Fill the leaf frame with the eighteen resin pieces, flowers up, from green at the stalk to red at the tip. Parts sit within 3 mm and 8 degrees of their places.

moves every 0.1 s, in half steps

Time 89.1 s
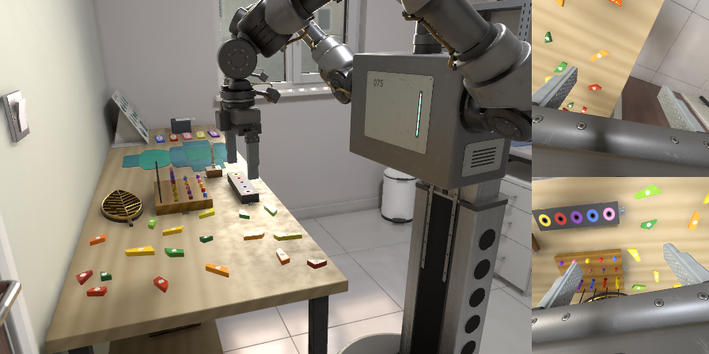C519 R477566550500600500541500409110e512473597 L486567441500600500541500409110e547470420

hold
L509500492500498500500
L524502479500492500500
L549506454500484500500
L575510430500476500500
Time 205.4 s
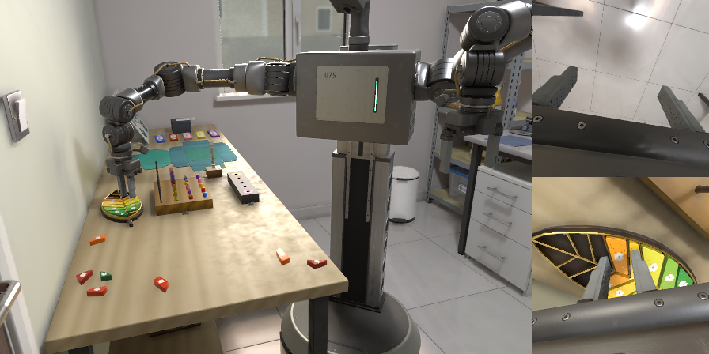C519 R380625558500600500590500456029e416534602 L611576460500600500596500528110e670487468

hold
hold
hold
R508486491
R519476479500500500511
R544474447e499482481
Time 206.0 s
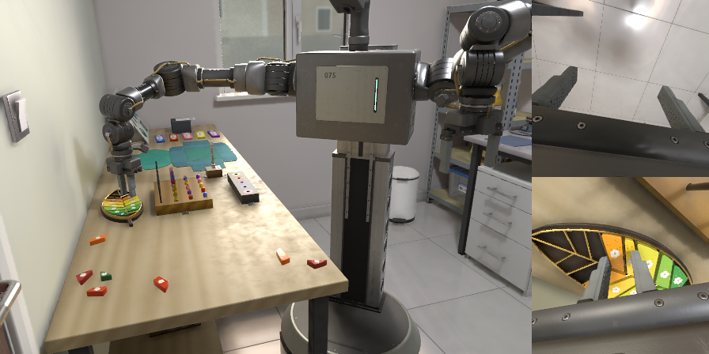C519 R382623556500600500590500456029e416533601 L611576460500600500596500528110e670487468

R568482417e499482458
R586488399e499484442
R592492396e500492436
R597494399e504492424
R601498401e508492417
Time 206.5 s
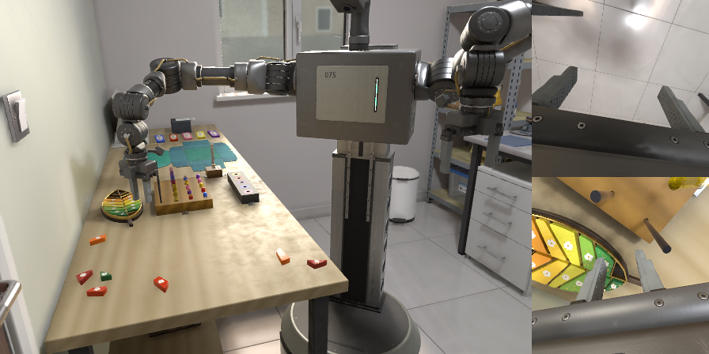C519 R400620535500600500590500456040e416529587 L611576460500600500596500528110e670487468

R602498402e512492415
R605498406e518496409
R607496407498498499500e523496407
R609498410498492499500e530498404
R611500416500480500500e534500404
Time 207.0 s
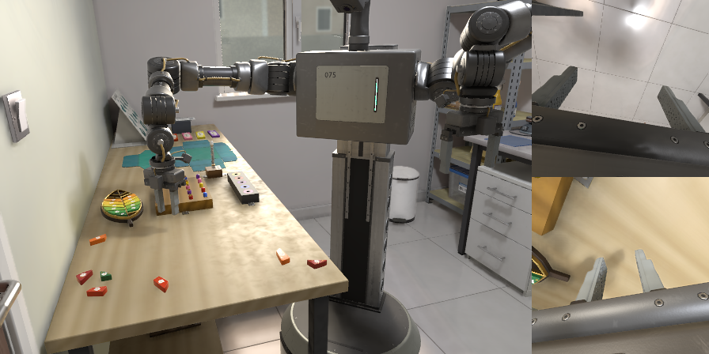C519 R429620508500600500591500458040e421528563 L611576460500600500596500528110e670487468

R614498418500466500500e544496399
R615500421498460499500e549498403
R616500423498458499500e559500402
R618500427500458500500e564496405
R619502430500458500500e573500406
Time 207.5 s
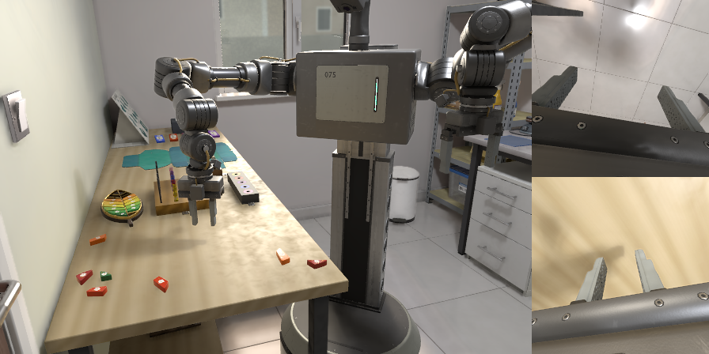C519 R458620487500600500600500490040e434527537 L611576460500600500596500528110e669487468

R621502434500458500500e580502410
R622502436500460500500e586500415
R626504441498458499500e591498421
R625504443498460499500
R617506449500462500500
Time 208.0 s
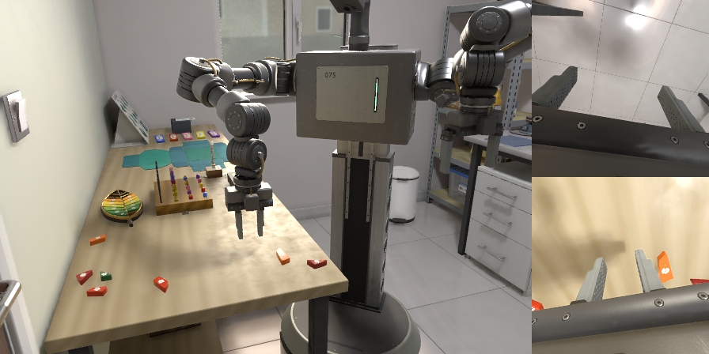C519 R487621472500600500597500524040e457528515 L611576460500600500596500528110e670487468

R605512459500468500500
R571520474498478499500
R536524486498488499500
R507516495
hold
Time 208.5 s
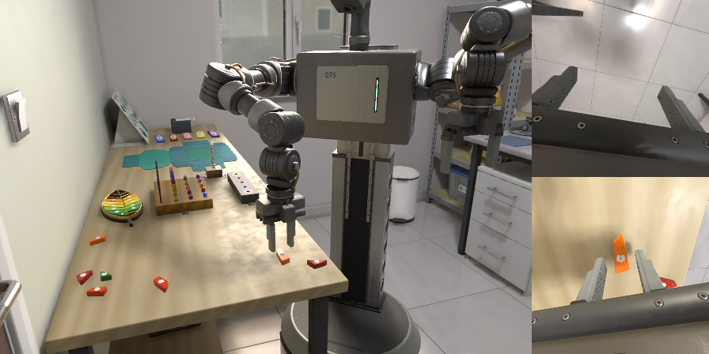C519 R506625464500600500590500543040e471531507 L611576460500600500596500528110e670487468

R499500502
hold
hold
R500508500
R500518500
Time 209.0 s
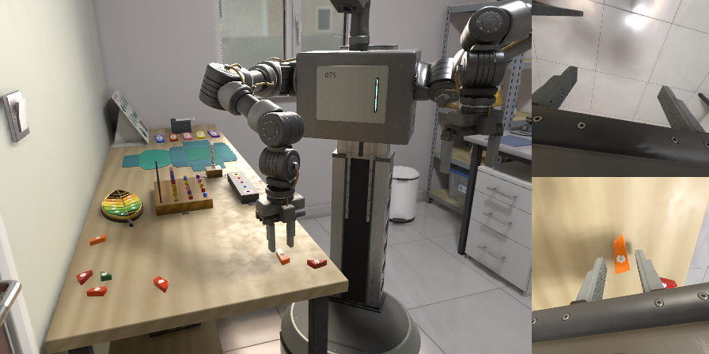C519 R506625464500600500590500543040e471532507 L611576460500600500596500528110e670487468

R499522502
R500518500500502500500
R500510500
hold
hold
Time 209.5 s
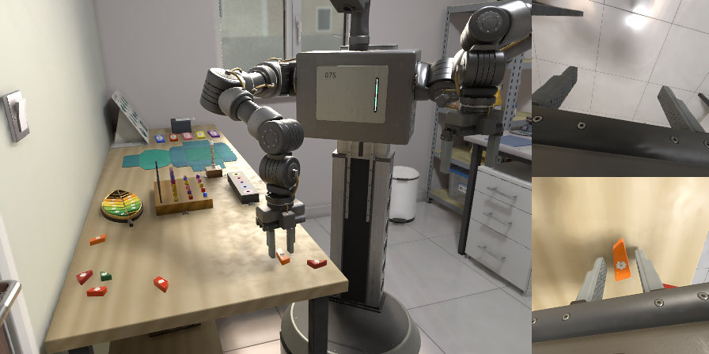C519 R506629464500600500591500542040e471534507 L611576460500600500596500528110e670487468

R500500500500500500460
hold
hold
hold
hold
hold
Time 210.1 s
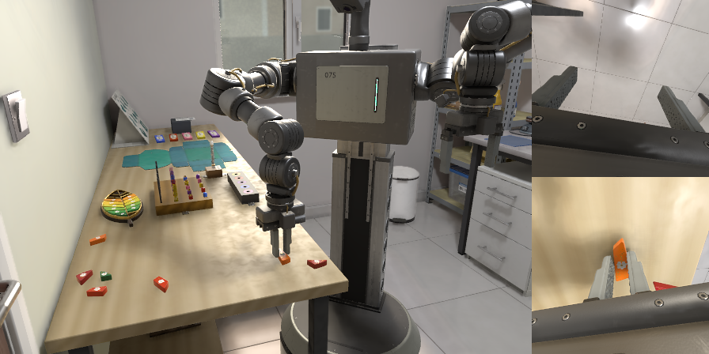C519 R506629464500600500591500542019e471534507 L611576460500600500596500528110e670487468

R494482503500502500500
R479464509500508500500
R440454521500522500500e444464530
R403458536500536500500e418468547
R381468547501544498500e405476561
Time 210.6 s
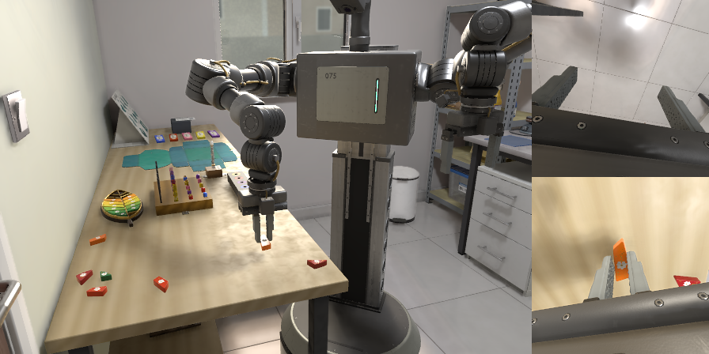C519 R492621469500600500597500525019e461529512 L611576460500600500596500528110e670487468

R373476552501548498500e407466569
R374486555503548499500e415476571
R378488557502548501500e419484576
R380492560500548500500e424496581
R378494564500548500500e428498585
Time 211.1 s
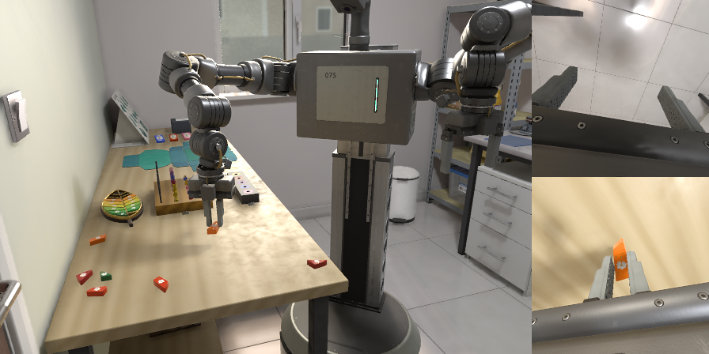C519 R461617484501600500598499482019e438524532 L611576460500600500596500528110e670487468

R379496566500548500500
R381496567502550501500
R384498569502550501500
R385498572501550503500e454500591
R387500576499548502500
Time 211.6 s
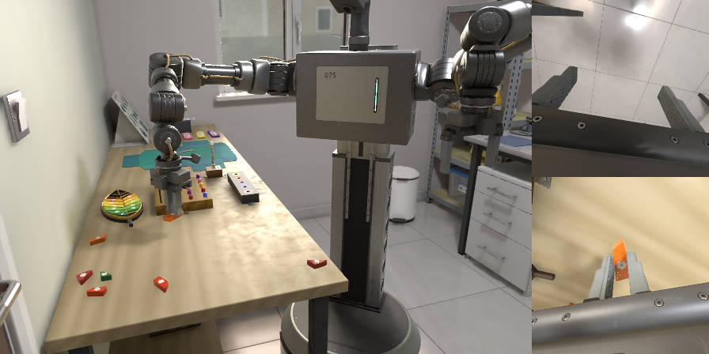C519 R430617502500600500581500442019e424525556 L611576460500600500596500528110e670487468

R390500580500548500500
R389498581500550500500
R390500582502550501500e478504578
R395502583502548501500
R397502586501548503500
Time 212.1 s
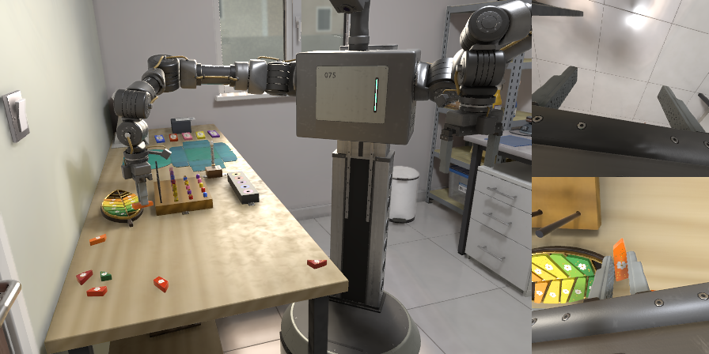C519 R405617522501600500552500415019e417527577 L611576460500600500596500528110e670487468

R400502590501548503500
R400502595500550500500
R401504596500550500500e496506546
R404508595502548501500
R411508590501544503500
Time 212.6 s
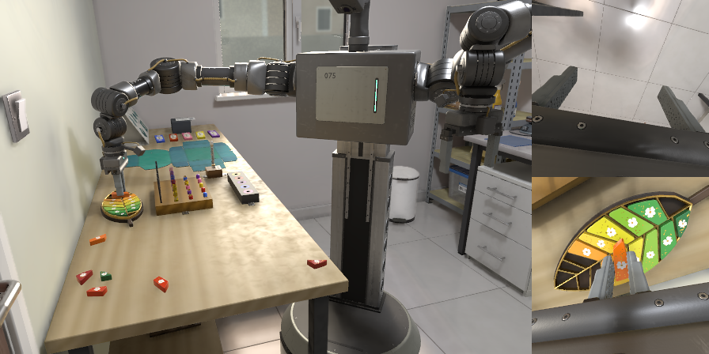C519 R380618546501600500511500401019e416530591 L611576460500600500596500528110e670487468

R424512581501538503500
R448518555499526502500
R471522530500514500500
R490514510502506501500
R499504502
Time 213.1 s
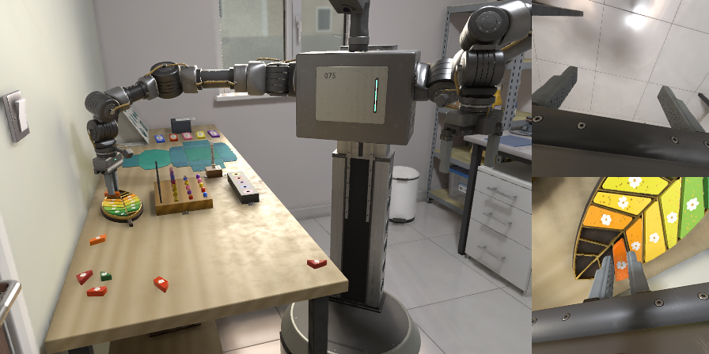C519 R368622559500600500489500401019e416533592 L611576460500600500596500528110e670487468

hold
hold
hold
R498502499
R499506497
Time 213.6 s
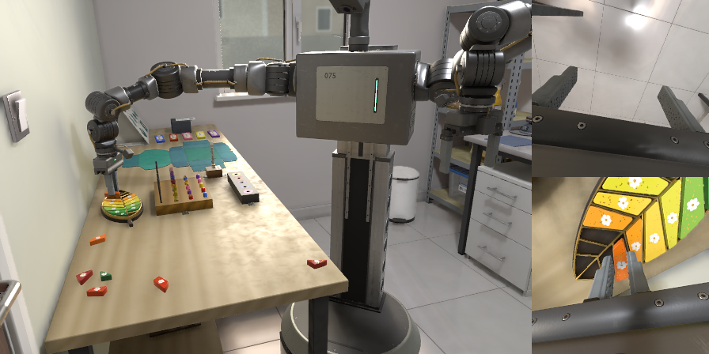C519 R368622559500600500490500401019e416533592 L611576460500600500596500528110e670487468

R501510498
R501510498
R500510500498498499500
R500510500
R502508501500500500500
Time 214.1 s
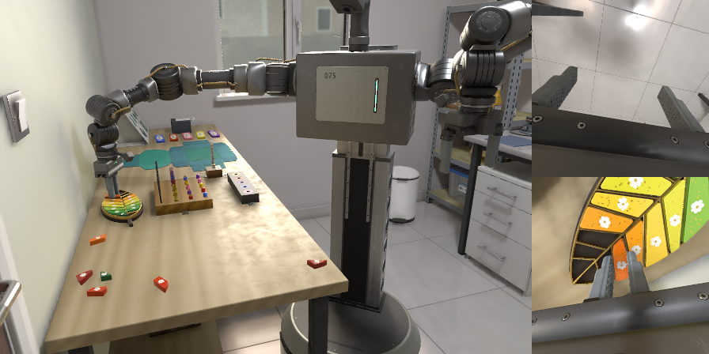C519 R368625559501600500490500400019e416535591 L611576460500600500596500528110e670487468

R500504500
hold
hold
hold
R500500500500500500510
R500500500500500500509
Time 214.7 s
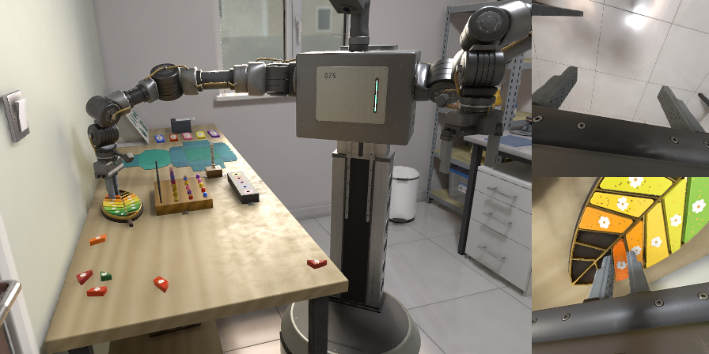C519 R368626559500600500490500400023e416535591 L611576460500600500596500528110e670487468

hold
hold
hold
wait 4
R509486492500494500500
R521476480500486500513
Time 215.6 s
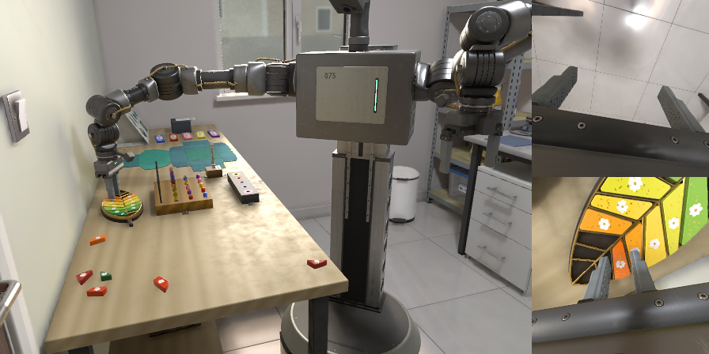C519 R369624558500600500493500400028e416535592 L611576460500600500596500528110e670487468

R548476452500470500500
R574484427500454500500
R590488411500442500500
R593492410500440500500
R597494411498438499500e503484463
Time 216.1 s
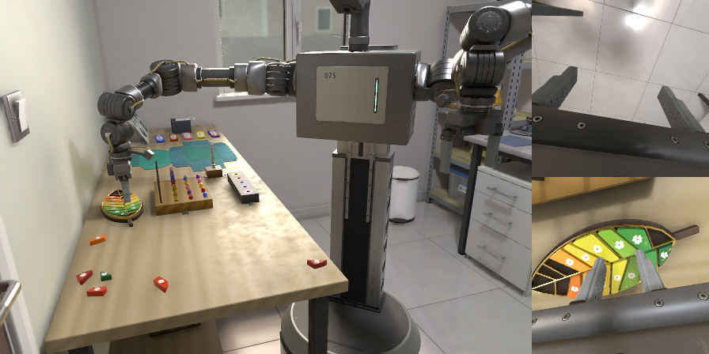C519 R389621538500600500537500407041e416531589 L611576460500600500596500528110e670487468

R598496413498438499500e506484450
R600496414500438500500e508488438
R603498414501436498500e510488434
R606498416499436497500e515490426
R606498420500438500500e520492421
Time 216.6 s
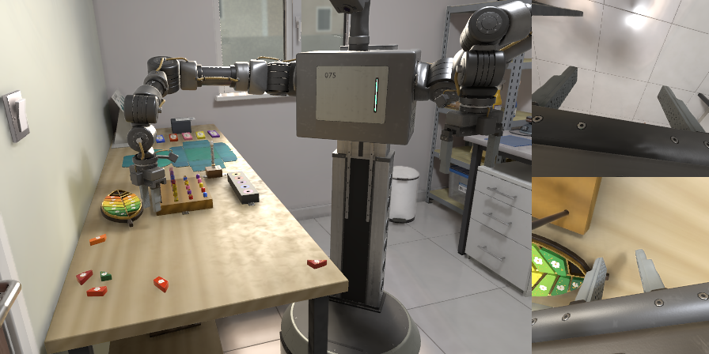C519 R415620516500600500581500442041e418528574 L611576460500600500596500528110e670487468

R605498422500438500500e524490419
R606500425500438500500e529490417
R608498424499438497500e536488413
R609498427499438497500
R609498427500438500500
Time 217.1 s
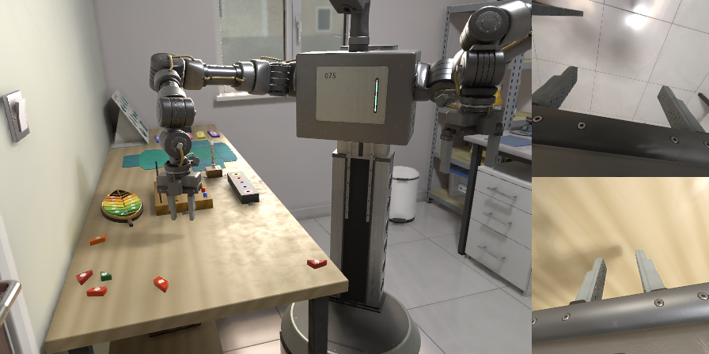C519 R442620496500600500600500494041e426525551 L611576460500600500596500528110e670487468

R612500430500438500500
R612500433500438500500
R611500435498438499500e567490416
R613500436498438499500
R615500437500438500500
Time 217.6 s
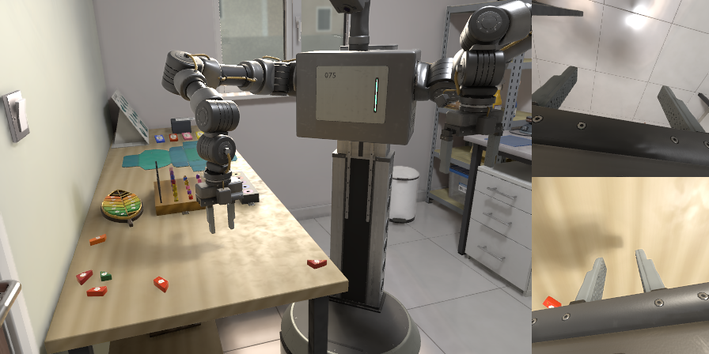C519 R471620478500600500588500548041e442524528 L611576460500600500596500528110e670487468

R617502440500438500500
R619502441500438500500
R620502444500438500500e603494433
R621502445498438499500e609496438
R619502449498440499500e611496448
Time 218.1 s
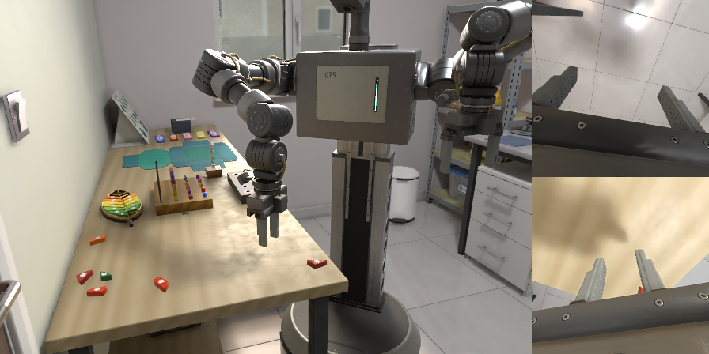C519 R502620463500600500549500587041e467523509 L611576460500600500596500528110e669487468

R621506450500440500500
R612506454500442500500
R602510459498448499500
R568518474498466499500
R535524488500482500500
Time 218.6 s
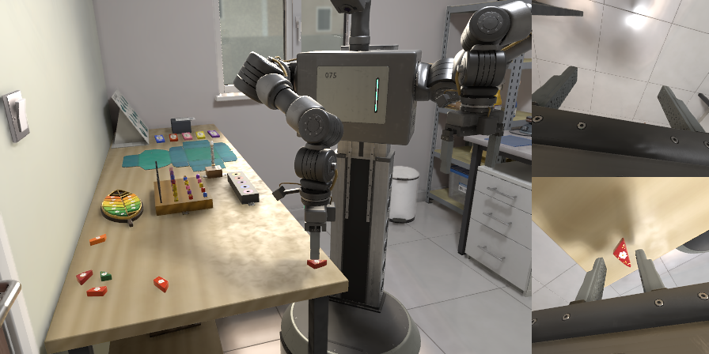C519 R526624453500600500509500600041e495526500 L612576460500600500596500528110e670487468

R511516497
hold
hold
hold
hold
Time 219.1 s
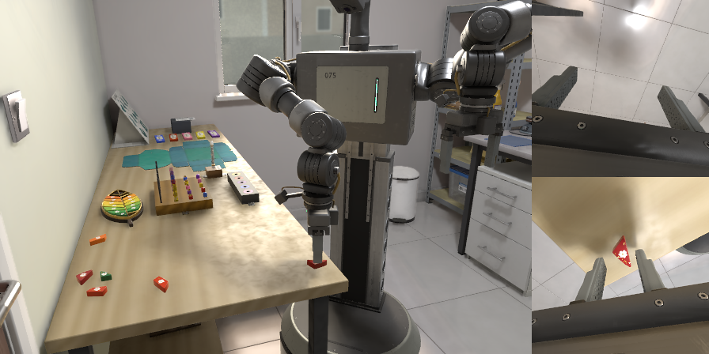C519 R527625452500600500507500600041e497528499 L611576460500600500596500528110e670487468

R497510501
R497518501
R497522501
R499518502
hold
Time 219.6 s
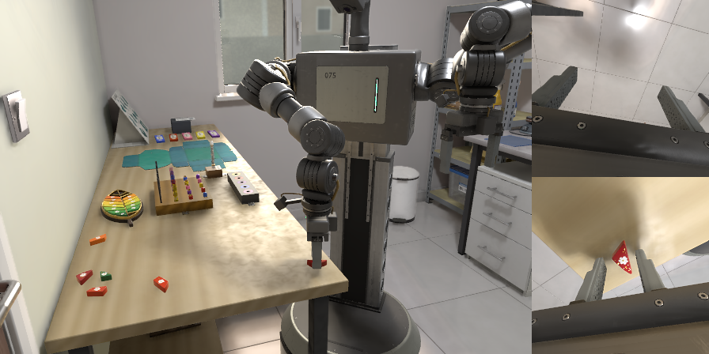C519 R526629453500600500507500600041e497531499 L611576460500600500596500528110e670487468

R500504500
hold
R500500500498498499460
hold
R500500500499500502500
hold
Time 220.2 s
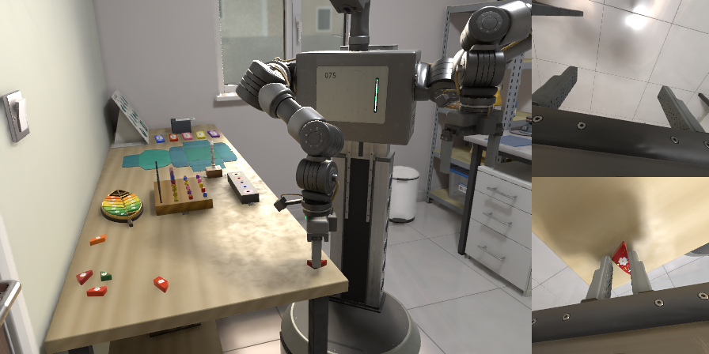C519 R526629453500600500507500600021e497531499 L611576460500600500596500528110e670487468

hold
hold
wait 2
R492484502500498500500
R478468506500494500500
R441460514500484500500e444454514
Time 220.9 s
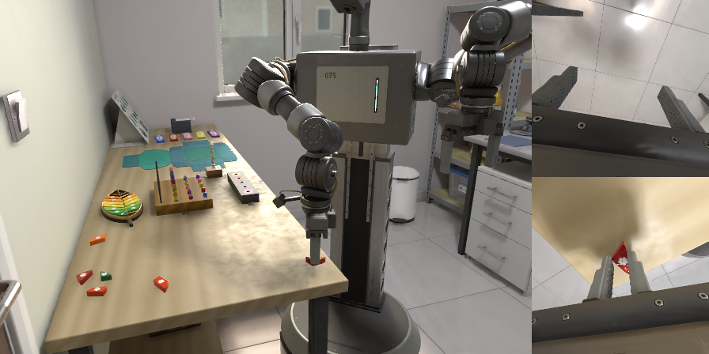C519 R525626453500600500505500600020e495528500 L611576460500600500596500528110e670487468

R404464526501474498500e414446525
R379470534501466498500
R371478539500462500500
R374486543500462500500e395478546
R377490545502462501500e399488551
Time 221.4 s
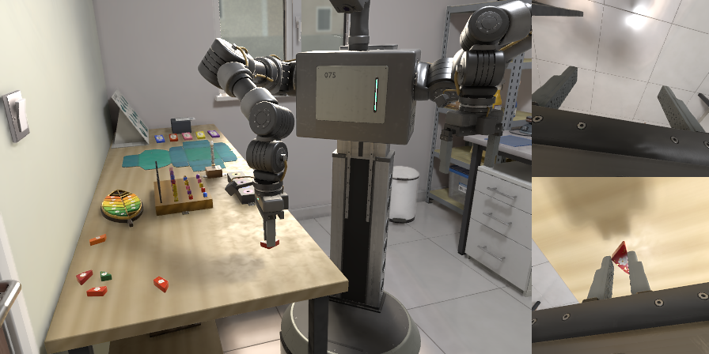C519 R496620462500600499476501597020e470517509 L611576460500600500596500528110e670487468

R380492549502462501500e397500559
R378492552500462500500e401502563
R378494557500460500500e405504570
R379494558500460500500e414500573
R384498562502460501500e418506578
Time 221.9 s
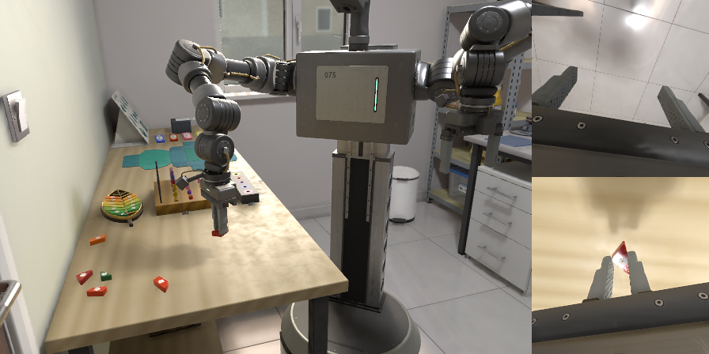C519 R465618476500600500444501583020e445517526 L611576460500600500596500528110e670487468

R386498566500460500500e423512582
R388498570500460500500e427514587
R389498572500460500500e441502583
R391500578501460503500e445506588
R394500580501460503500e449512588
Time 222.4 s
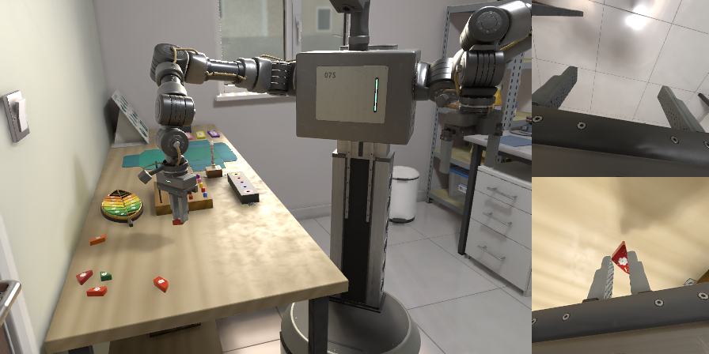C519 R436618495500600500419500558020e428520549 L611576460500600500596500528110e670487468

R398500582500460500500e454512591
R398500585500458500500e461514593
R400502590500458500500
R406500591500460500500
R409500593500460500500e478514587
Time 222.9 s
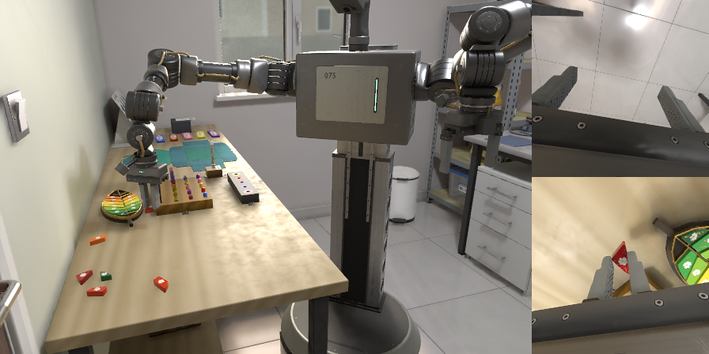C519 R411618517501600500403501526020e419523573 L611576460500600500596500528110e670487468

R410500596502460501500
R412502601502460501500
R415502603499460502500
R420504606499460502500
R422504607500462500500
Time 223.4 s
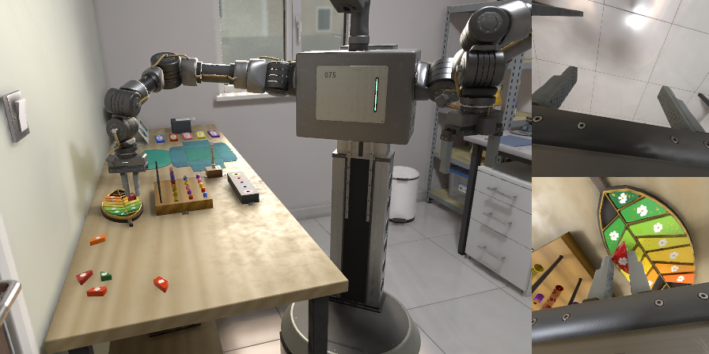C519 R389618544500600499400500491020e416526594 L611576460500600500596500528110e670487468

R426506609502462501500
R428506609502462501500e501524558
R436508604502464501500e502526549
R446512594502470501500
R464516562500478500500
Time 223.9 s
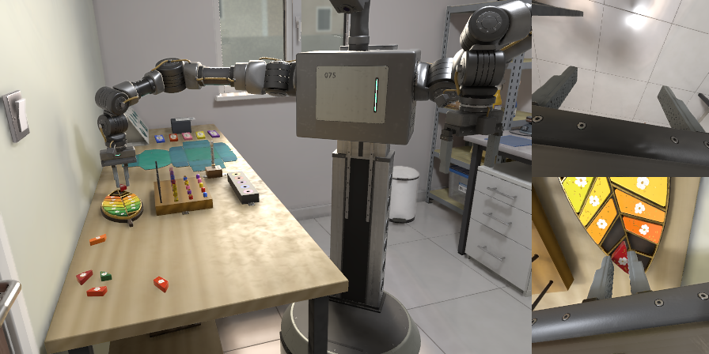C519 R372620571500600500408500461020e417531607 L611576460500600500596500528110e670487468

R481520533500488500500
R492514509
hold
hold
hold
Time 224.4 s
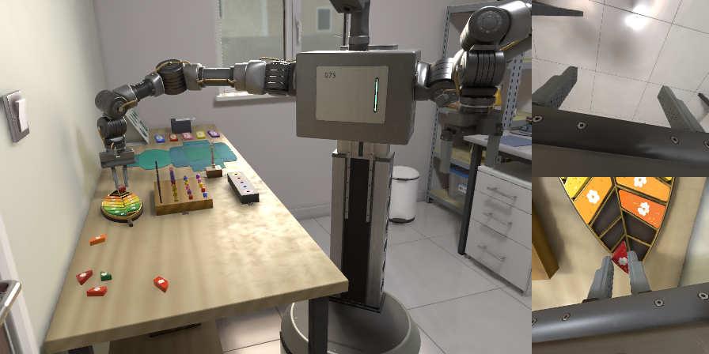C519 R369623575501600500410500456020e417532607 L611576460500600500596500528110e670487468

hold
hold
R501498498
R501498498
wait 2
R500502500
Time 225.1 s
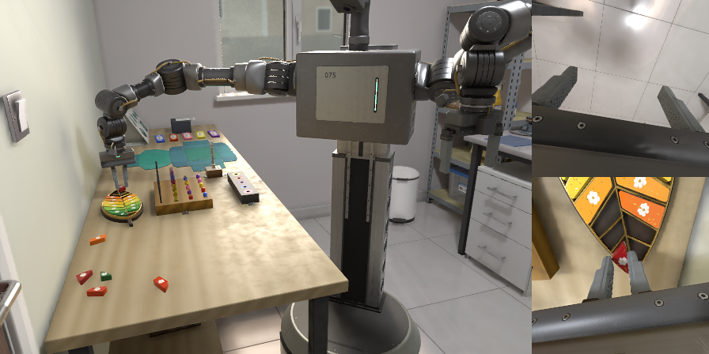C519 R369623575500600500410500456020e417532607 L611576460500600500596500528110e670487468

R498508499502498501500
R498510499
R498510499
R500510500
R502512501
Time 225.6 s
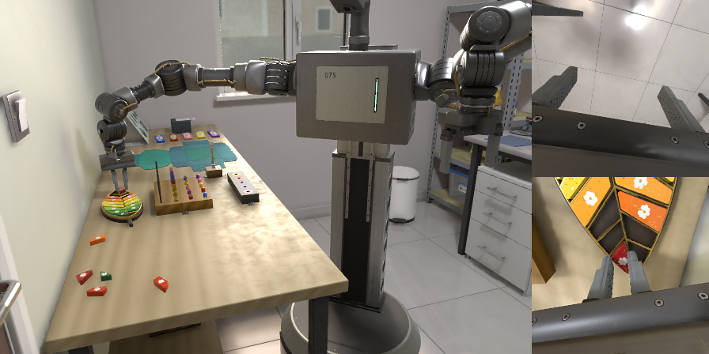C519 R369626575500600501411500455020e416533606 L611576460500600500596500528110e670487468

R500508500
R500504500
hold
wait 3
R499500502
hold
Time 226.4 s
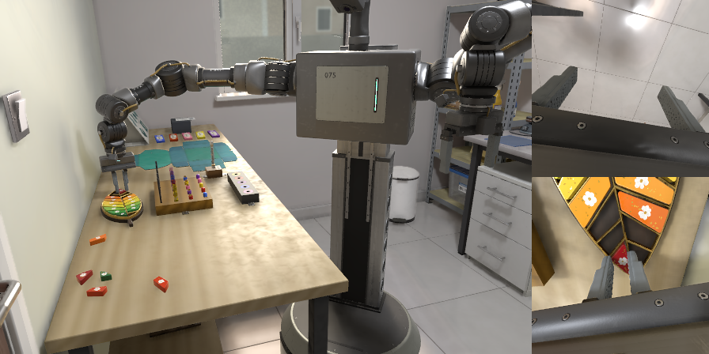C519 R369627575500600500411500455020e416533606 L611576460500600500596500528110e670487468

R501500503
hold
hold
hold
R500500500500500500510
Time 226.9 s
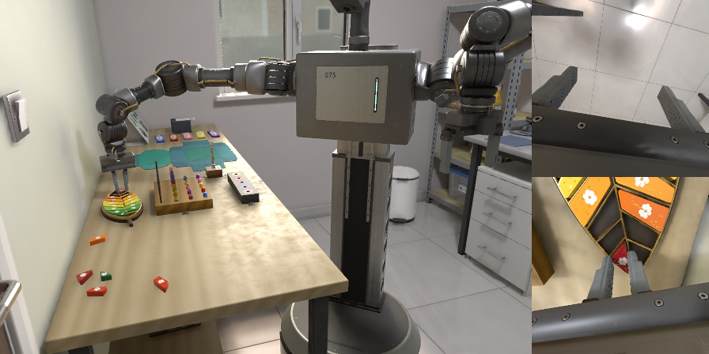C519 R369627575500600500411500455020e416533606 L611576460500600500596500528110e670487468

R500500500500500500509
hold
hold
hold
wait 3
R500480500
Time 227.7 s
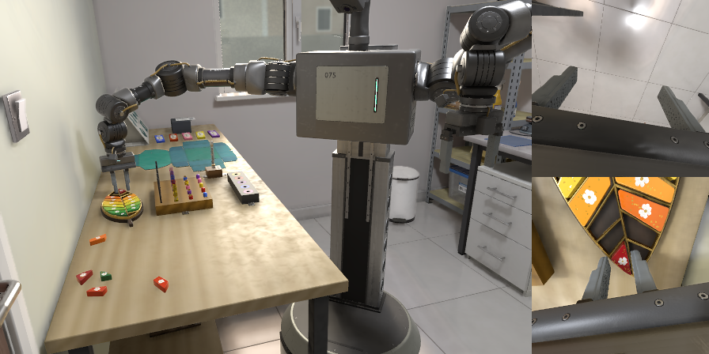C519 R369626575500600501411500455029e416533606 L611576460500600500596500528110e670487468

R501458498
R503422490497498501500
R508398482499494502500
R514396471500490500500
R518406460501486498500
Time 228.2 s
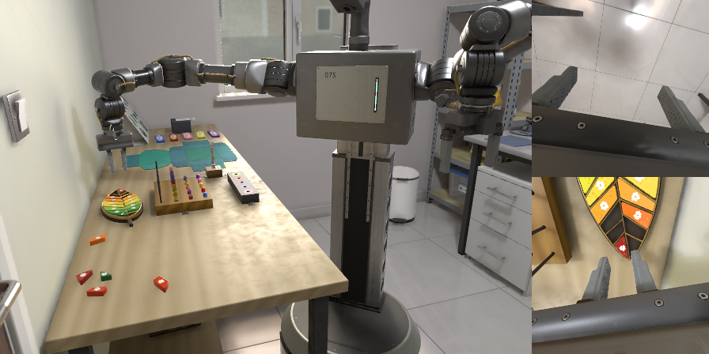C519 R371605571500600499413499451029e417528609 L611576460500600500596500528110e670487468

R523414448501482498500
R532416433502476501500
R546422420500470500500
R561432413500462500500
R573448413501456498500
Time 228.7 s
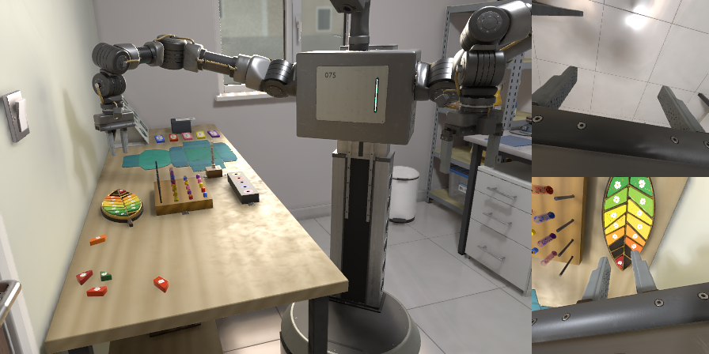C519 R380587554499600500426499433029e419511600 L611576460500600500596500528110e670487468

R586466415501450498500e512456463
R597480424500448500500
R608490440498448499500
R617494457498446499500
R622498476499446497500
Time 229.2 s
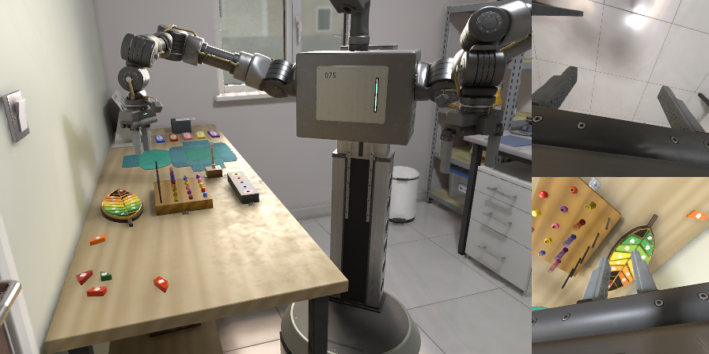C519 R408581536499600500468500405029e421504594 L611576460500600500596500528110e670487468

R626500494499448497500e503490506
R627502511499452497500e504490514
R623502522498456499500
R612502530498460499500
R593500530501468498500
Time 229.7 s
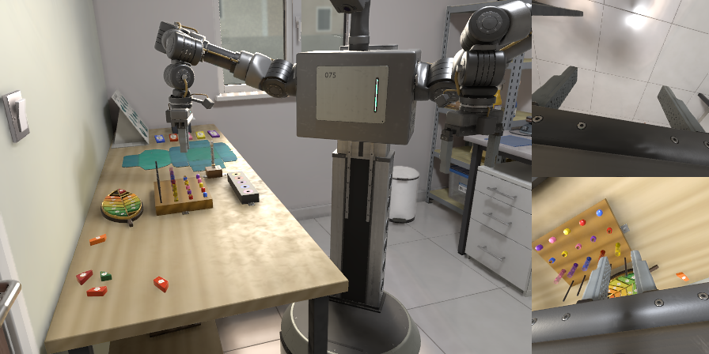C519 R439582540499600499508499400029e422501597 L611576460500600500596500528110e670487468

R562500524501480498500
R538500515499488497500
R517502507499494497500
hold
hold
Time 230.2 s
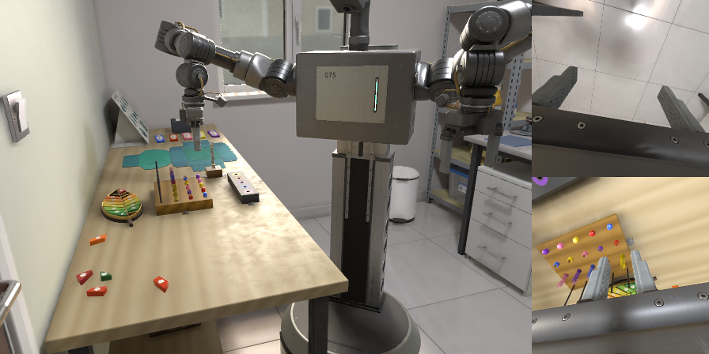C519 R445582542499600500515500401029e422501597 L611576460500600500596500528110e670487468

hold
hold
hold
R501500498
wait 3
B500500499
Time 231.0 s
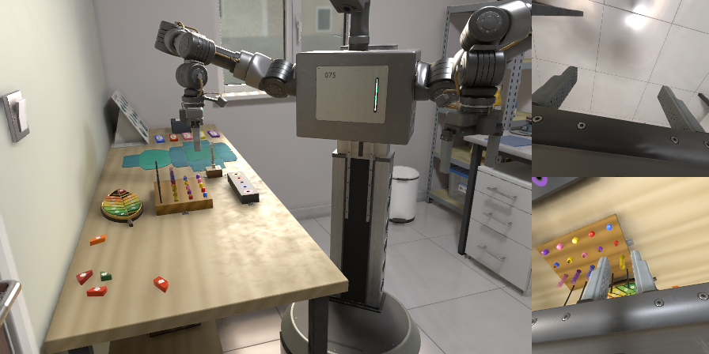C519 R446582542500600500515500401029e422501597 L611576460500600500596500528110e670487468

B500500496
B500500491
B500500485
B500500479
B500500474
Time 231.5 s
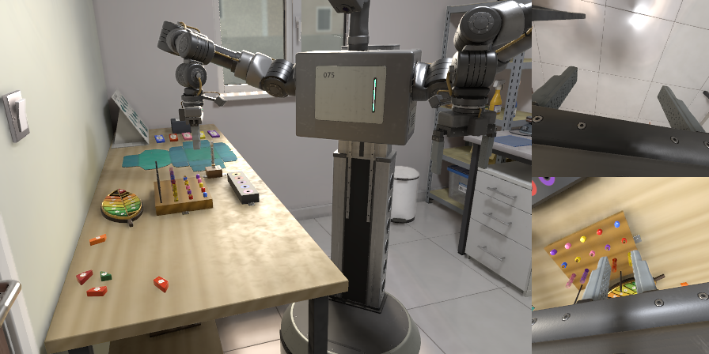C519 R444582548500600500510500401029e423501603 L605576458500600500597500523110e665487464

B500500469
R499498502 B500500465
L498500499 B500500460
B500500455
B500500450
